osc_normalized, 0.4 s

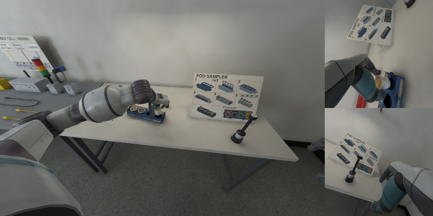R 634 -340 168, 35 17 -92, 91 19 38, 49, tips 22 11 153, 22 105 155, 9 54 93. L 666 329 99, 22 40 -89, -89 45 -2, 27, tips 21 -24 153, 23 -88 155, 9 -54 89. Base. Head 30 40. Camera 226 42 545, 66 38 -64, 50 -87 0

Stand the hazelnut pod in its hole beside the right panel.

[0.000, 0.000, 0.000, 0.000, 0.000, 0.000, 0.18, 0.000, 0.000, 0.000, 0.000, 0.000, 0.000, 0.000, 0.000, 0.000, -0.008, -0.020, -0.135, 0.053, 0.093, 0.000, 0.58, 0.000, 0.000, 0.000, 0.000, 0.000, 0.000, 0.000, 0.000, 0.000, 0.000, 0.000, 0.000, 0.000, 0.000]
